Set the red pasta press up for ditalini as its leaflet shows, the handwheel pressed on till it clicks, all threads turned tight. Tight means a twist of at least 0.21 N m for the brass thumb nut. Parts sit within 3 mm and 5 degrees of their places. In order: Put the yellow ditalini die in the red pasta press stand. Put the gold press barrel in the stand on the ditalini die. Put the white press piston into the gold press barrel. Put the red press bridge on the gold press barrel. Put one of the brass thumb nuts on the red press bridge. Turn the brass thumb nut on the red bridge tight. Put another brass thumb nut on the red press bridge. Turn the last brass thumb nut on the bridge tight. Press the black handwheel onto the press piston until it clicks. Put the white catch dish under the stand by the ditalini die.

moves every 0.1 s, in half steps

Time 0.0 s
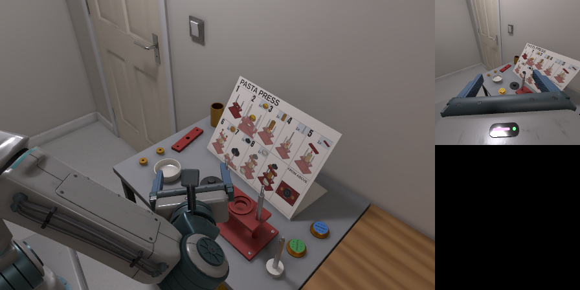C540 R488604357492522597599492510110e416551316

hold
R497512508496500500500
R492532523492500501495
R488556541486498499500
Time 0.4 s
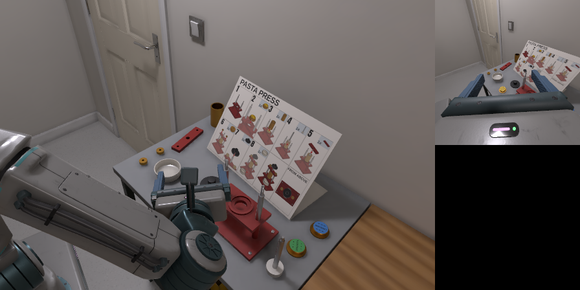C540 R487608360492526596599492510105e415551316

R485576554482498500494
R482588560478498500500
R480592562478500500493
R480592564476500500500
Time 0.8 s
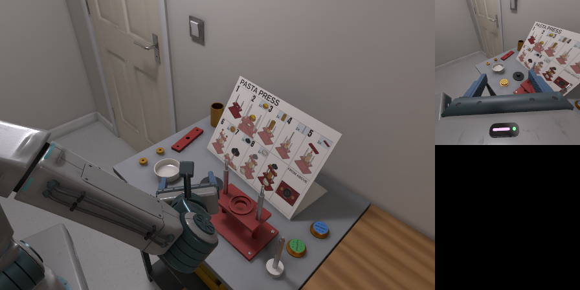C540 R484626373491539592599494512092e417551318

R480592564476498500492
R482592562476498498500
R482592562478498498493
R480592562478498498500
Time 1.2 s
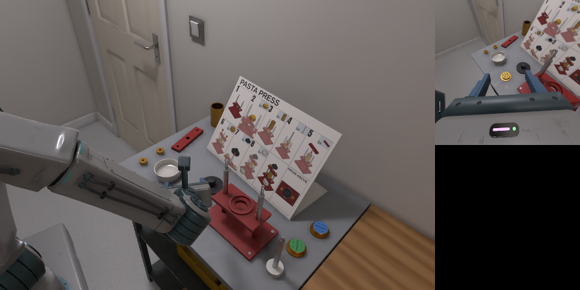C540 R480645386489553584599496515077e424553319

R480590562476498498495
R480590562476498498500
R482590562476498498497e564524516
R482590560478498498500
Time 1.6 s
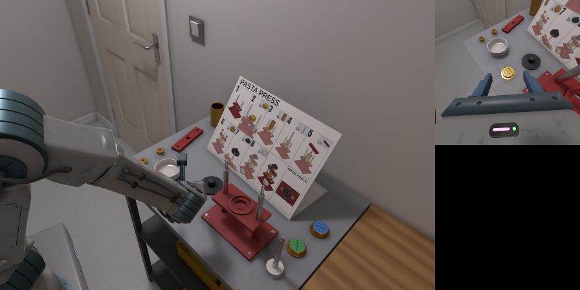C540 R477662398488565575598498517069e435557322

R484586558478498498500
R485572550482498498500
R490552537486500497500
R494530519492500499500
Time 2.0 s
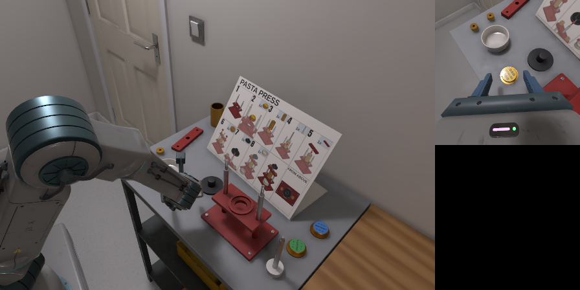C540 R474678409488575565598500519069e447563328

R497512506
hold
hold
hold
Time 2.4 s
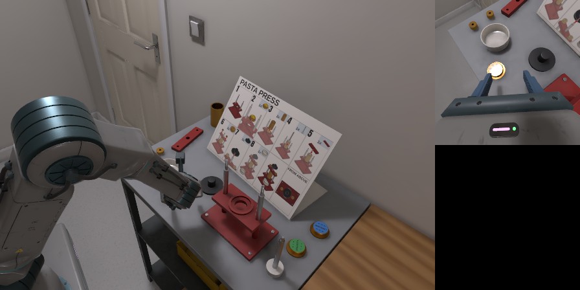C540 R474679409488575565598500519069e448564330

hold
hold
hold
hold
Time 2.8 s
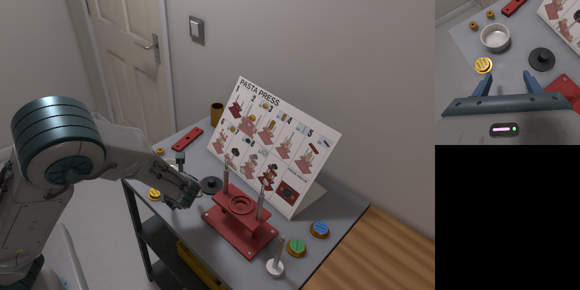C540 R474679409488575565598500519069e448564330

R477498506
R451496511
R425496518
R415496519
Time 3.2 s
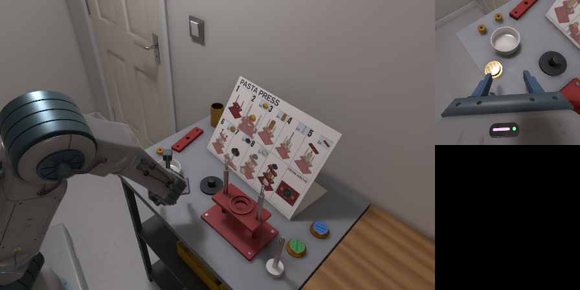C540 R463678412488575565598500519069e445562330

R425496516
R445496512498500500500
R472498505
R490500503
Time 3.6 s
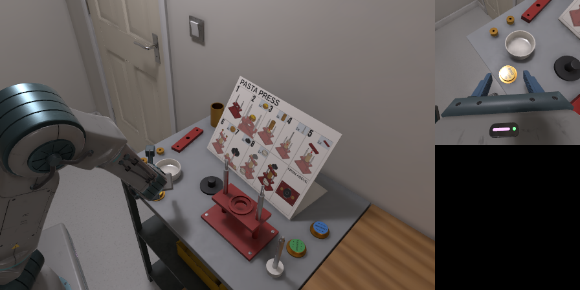C540 R453677414488576564598500519069e441560331

hold
hold
R497514510502500500497
R496530521502500500495
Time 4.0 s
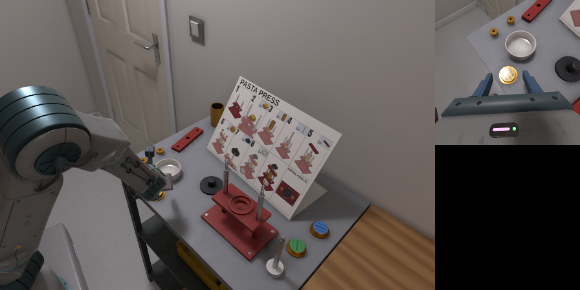C540 R453679415488575565598500519064e443561331

R494544525e569544505
R494546525e560542516
R494540519
R497532510
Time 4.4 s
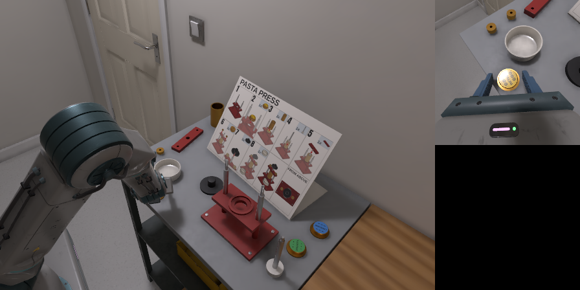C540 R452688420488575565598500519064e454569334

R500518504
hold
hold
hold
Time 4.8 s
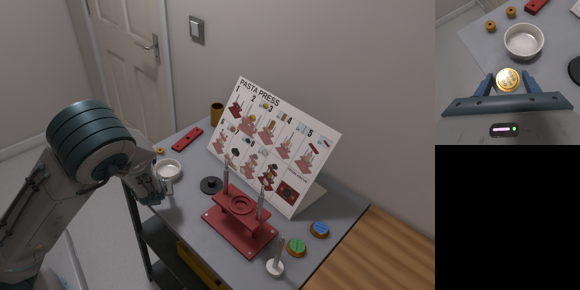C540 R452690420488575565598500519064e455569337

R498498500500500500467
hold
hold
hold
R500496500
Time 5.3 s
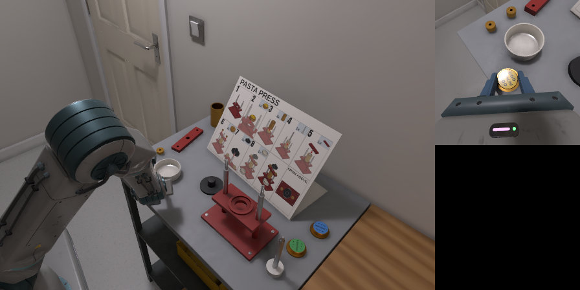C540 R452689420488575565598500519044e455569337

R502474498
R505450493500502500500e483480449
R523436468500510500500e444456447
R540432440500516500500
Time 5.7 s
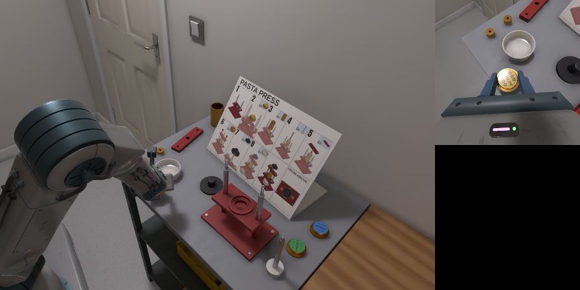C540 R454681418490575565599500516044e450565330

R550436422500522500500
R556440418500524500500
R564442421500526500500
R568444421500526500500
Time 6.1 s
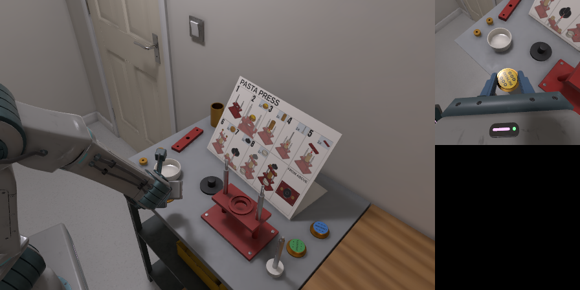C540 R467667399502576565600500498044e427554325

R573446424500528500500
R579448426500530500500
R590454433502530500500
R597462442502532500500
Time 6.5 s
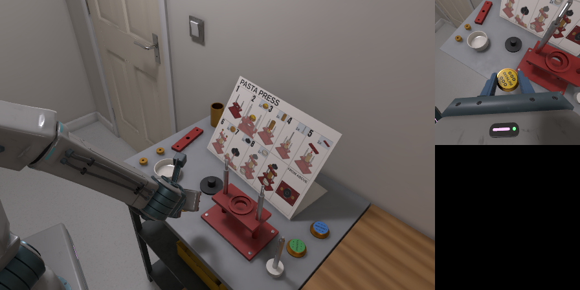C540 R483657384515575564597500477044e415551324

R609474463500536500500
R615484484500538500500
R616494512500538500500
R612502533500540498500
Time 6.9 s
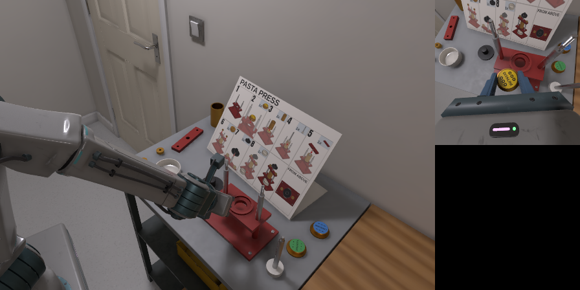C540 R506655382531576558588501452044e424553322

R597510548500536498500
R578516550502530498500
R546524534502518498500
R518526514
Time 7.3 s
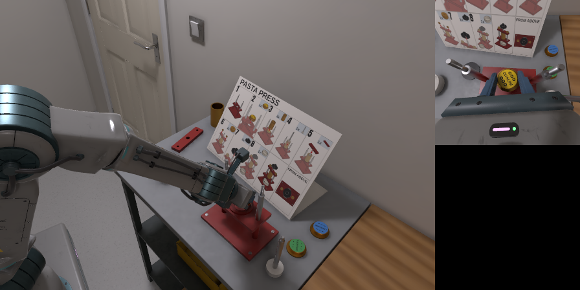C540 R520659390541575552578500438044e436558325

R502520504500502500500
R500512500
R498506502
hold
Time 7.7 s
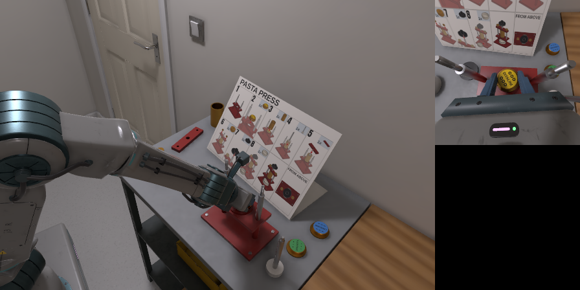C540 R520662390541575551578500437044e440559325

hold
hold
R498498500
R496498500
R496504500
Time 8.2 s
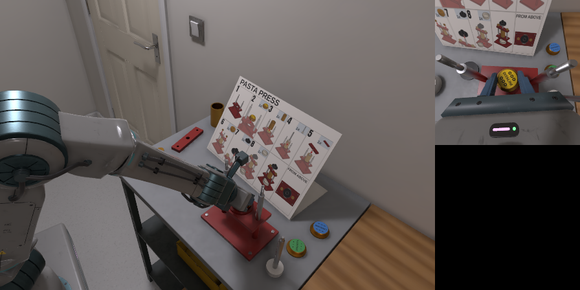C540 R519662390541575551578500437044e439559324

R498512500
R500518500
R500518498
R500512500
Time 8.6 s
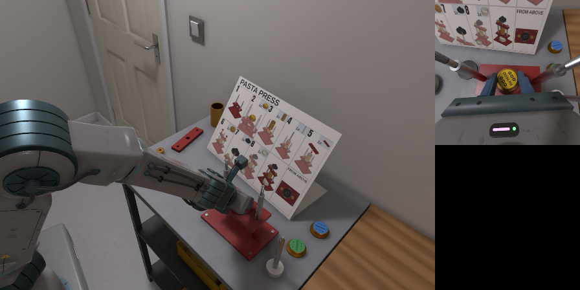C540 R519665390541575551578500437044e442561322

hold
R500500500
hold
R500502500500500500512
hold
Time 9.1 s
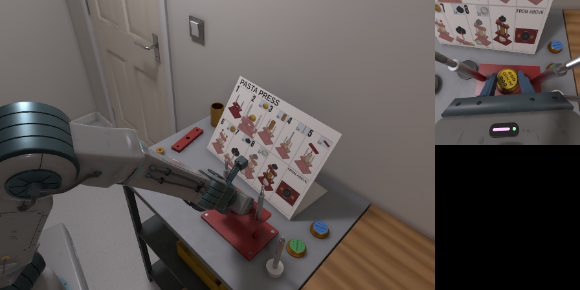C540 R520665390541575551578500437056e443561322

hold
hold
R498496496
R489480487
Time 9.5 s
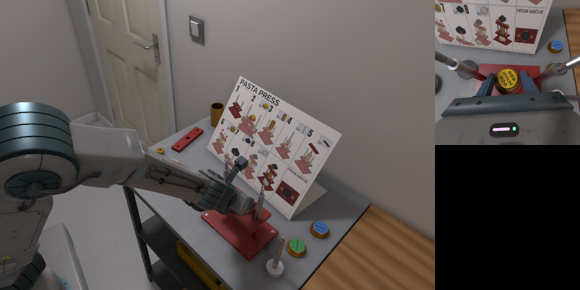C540 R519665390541575551578500437056e443561322

R475462476
R453442477502500498500e417464498
R434432487504498498500
R423432510506498495500
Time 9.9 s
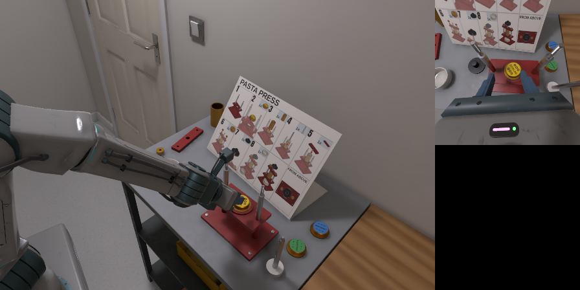C540 R509653386542574553578500438056e428554322

R419438538506496495500
R424452564506496495500
R434464581506496495503
R443478594506498495500
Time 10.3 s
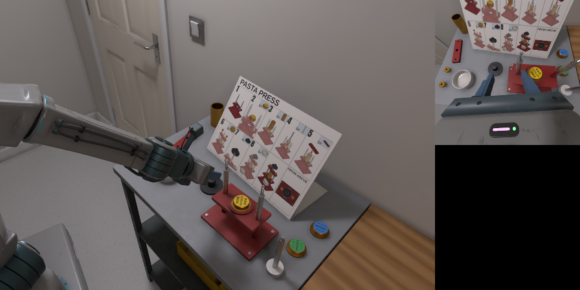C540 R494643400543570557580500440059e409550328

R452486601506498497503
R459494607506498497500
R467498608504498498500
R469504610504498498500e578516512
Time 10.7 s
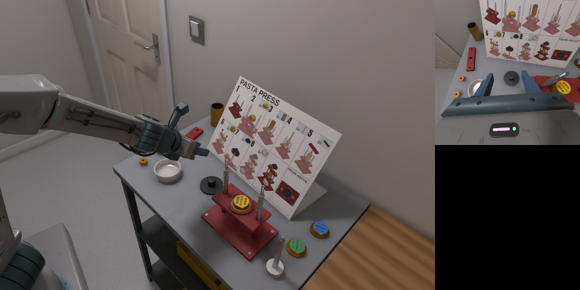C540 R486643422544567559580500440062e414551330

R473504611504498498504
R479506613504498498500
R482510614504498498500
R485514614506498497500
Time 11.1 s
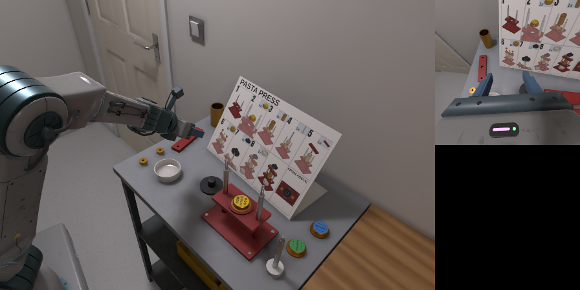C540 R482645445544565561581500441066e433557337

R491516611506498495504
R497518611
R503520612504498498500
R511522611506498497500
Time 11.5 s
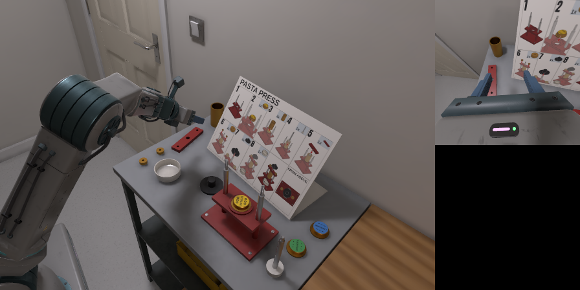C540 R481649468545563563581500442070e447568352

R517526609506498495503
R523528606506498495500
R529530606e534580579
R539532603504498498500
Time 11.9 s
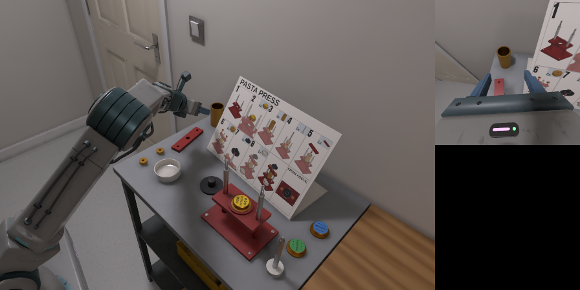C540 R486656490545561565582500443073e455583369

R544536598506498497503
R550536593506498495500
R553534583506498495500
R545528566
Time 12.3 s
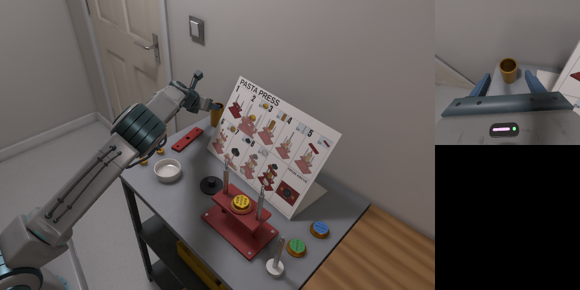C540 R496664508546558567583500444076e458601384

R535520545
R520506522
R511498507502500498503
R504496500
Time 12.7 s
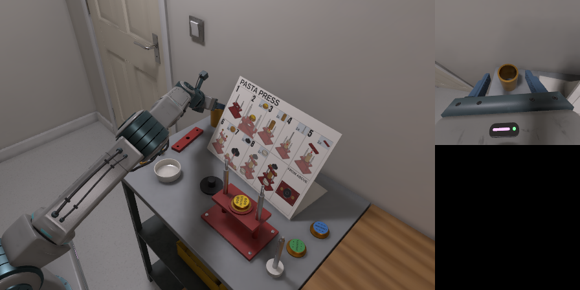C540 R499666513546558567583500444079e458609389

hold
hold
hold
hold
R507518509500500500497
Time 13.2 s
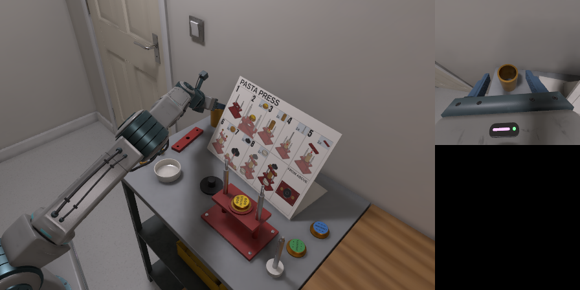C540 R499666513546557568583500444079e458609389

R512538521500500500495
R517556530
R519556530
R514550521
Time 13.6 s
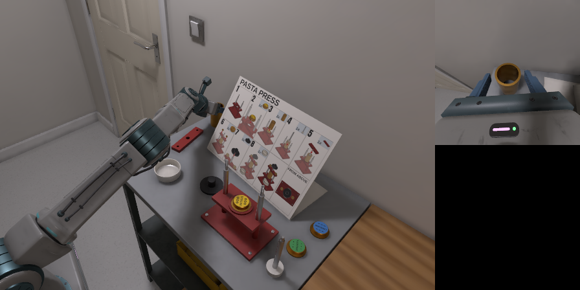C540 R502675518546558567583500444074e457619395

R507538511
R502520504
hold
R502500500
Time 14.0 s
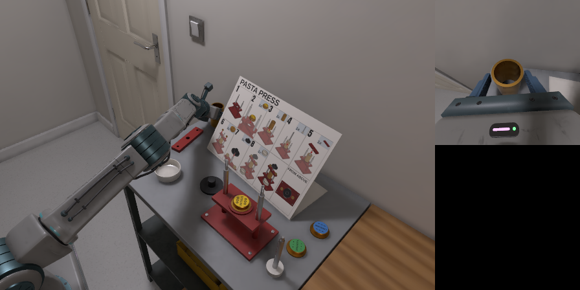C540 R503681519546557567583500444074e456624397

hold
R500500500500500500468
hold
R500498500
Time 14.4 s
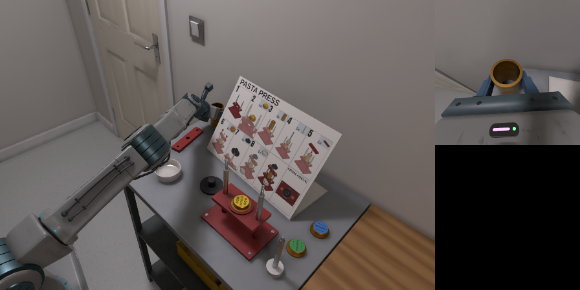C540 R503681519546557567583500444055e456624397

hold
R500494500
R500474500
R498446496
R495414488502500500500
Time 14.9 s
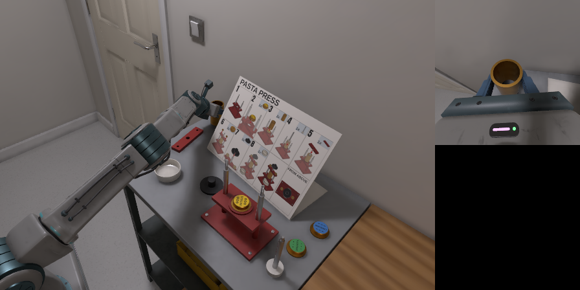C540 R503677519546558567583499444055e456622396

R490394477502502500500
R489386469
R488388463500502500500
R489394455500504500500
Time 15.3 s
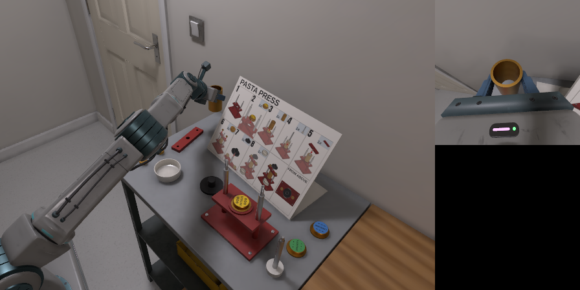C540 R501658515547557567582500443055e457607389

R491396451
R494396442502504500500
R497400436500504500500
R499408428500504500500
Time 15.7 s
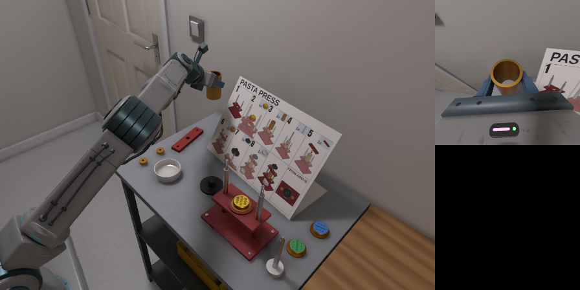C540 R500635502549557566580500440055e456591377

R500414424500504500500
R503420415500504500500
R507426411500504500500
R508434405
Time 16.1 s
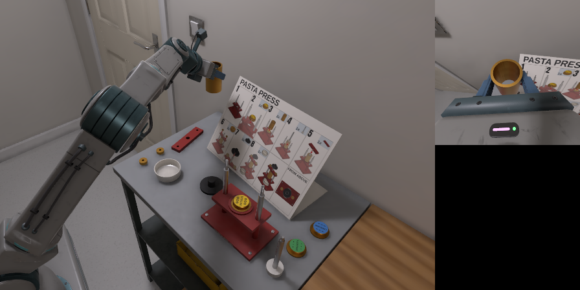C540 R500619486551557564579500438055e454577362

R512444400500504500500e485448409
R516452396500504500500
R517460394500504500500
R519466392500504500500
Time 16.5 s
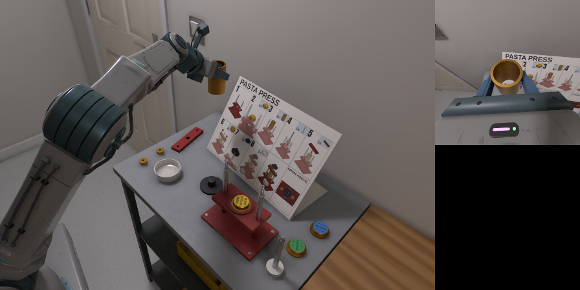C540 R503609465552557563577500436055e449567343

R519474390500504500500
R521480387
R523486387500504500500
R525492387
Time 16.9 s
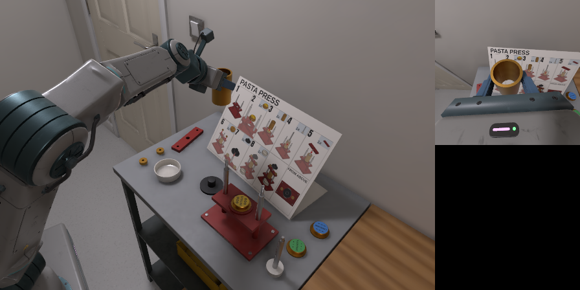C540 R506605443554557562576500435055e441560326

R525496389500504500500
R525502387e483498413
R525506387500504502500e489508411
R527516389
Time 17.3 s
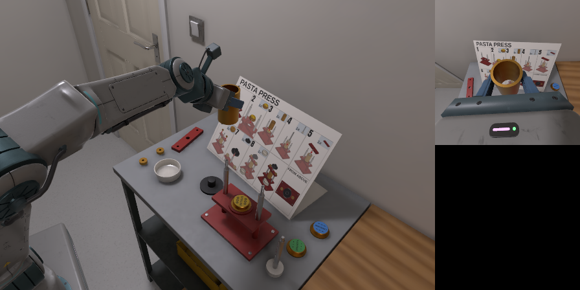C540 R511605420555558561574500433055e436559308

R527524391500504500500
R528538397502504500500
R526552403502506500500
R524572419
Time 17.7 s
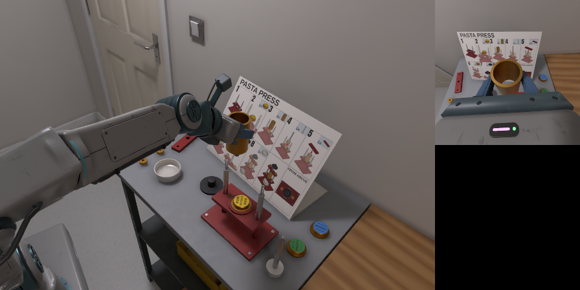C540 R516613399557557559572500431055e433562293

R520584438500506500500
R514582464
R508574483
R503568494498502500500
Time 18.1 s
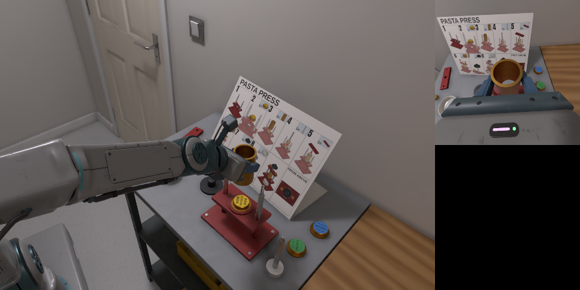C540 R520630390558557558571500429055e430559299

R504562496500504500500e475468613
R502552502e490482596
R504548504
R502544502500502500500
